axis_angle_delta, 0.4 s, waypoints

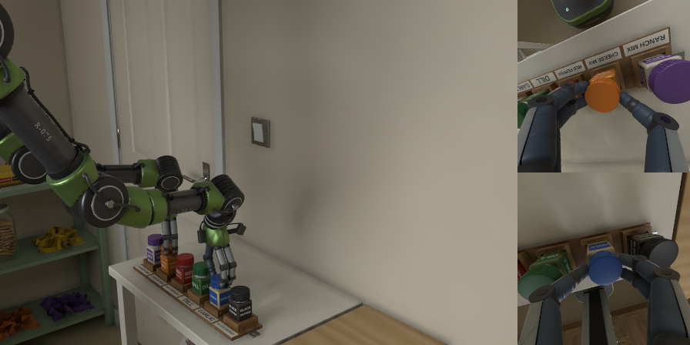R 614 -126 947, -2 -16 -99, -9 -98 16, 39, tips 0 -28 145, 12 28 146, -12 29 146. L 616 128 946, -8 -14 -99, 41 90 -16, 39, tips 0 28 145, 12 -29 146, -12 -28 146. Base. Camera -120 -1217 1596, 60 75 -27, 78 -62 -1

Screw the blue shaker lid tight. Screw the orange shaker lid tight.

right position: 0.0 -0.1 -0.1; rotation: 0.02 -0.03 -1.00 19.8; gripper: 2.4; thumb: 0.0 1.4 -0.4; index: 0.0 -1.1 -0.3; middle: 0.0 -1.2 -0.3
left position: 0.1 0.0 -0.1; rotation: 0.00 -0.04 -1.00 19.3; gripper: 2.5; thumb: 0.0 -1.4 -0.4; index: 0.0 1.3 -0.3; middle: 0.0 1.1 -0.3
base: 0.0 0.0 0.0
